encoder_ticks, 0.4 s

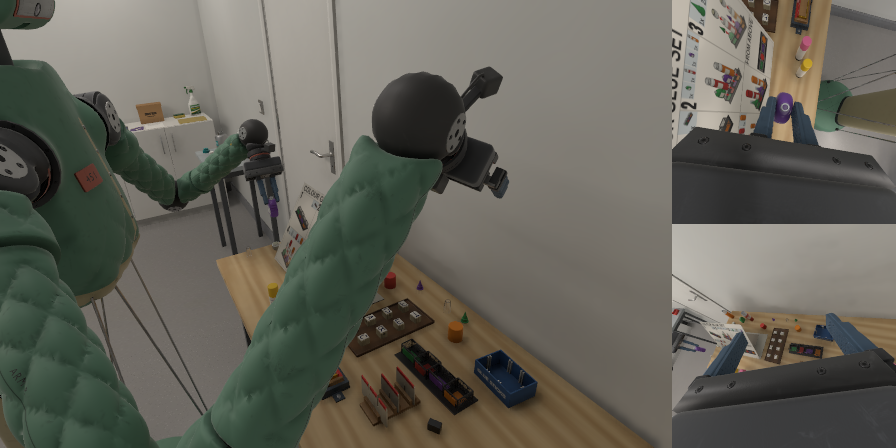R joints 37 46 -1 113 -97 84 1, 766 -384 556, 56 63 -54, 63 -74 -22, 110. L joints 5 48 -2 139 -101 95 -29, 503 263 300, 12 -52 -84, -98 -21 -1, 23. Torso joints 811. Base. Camera 500 -892 756, 15 89 -44, 98 -20 -7
2467,2575,2041,3330,946,3005,2055,110,2102,2589,2029,3633,904,3131,1717,23,811,0,0,2048

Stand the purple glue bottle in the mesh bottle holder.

2467,2575,2042,3331,947,3005,2056,110,2310,2516,1886,3623,885,3190,1871,21,810,0,0,2048
